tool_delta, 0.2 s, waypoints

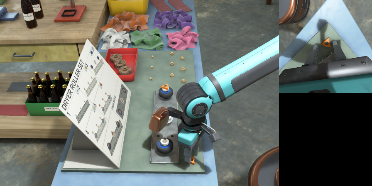R 116 836 761, 0 100 0, -56 0 -83, 43. Camera 882, -4 60 80, 100 7 0

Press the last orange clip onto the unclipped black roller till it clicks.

R500499500
